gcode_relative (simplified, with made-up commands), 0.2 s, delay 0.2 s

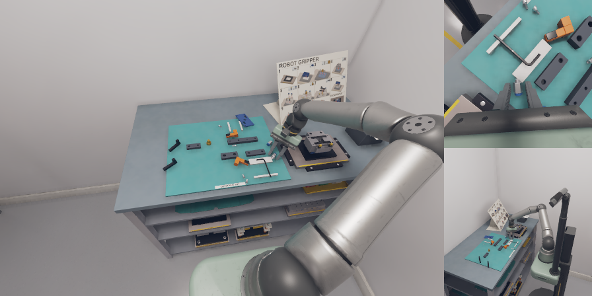R 488 -166 27, -15 35 -92, 69 71 15, 28. Base. Head -9 49. Camera 10 138 660, 65 -10 -75, -15 -99 0

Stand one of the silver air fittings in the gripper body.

G91 G1 X0.0 Y0.0 Z2.8 A0.0 B0.0 C0.0 S0.3
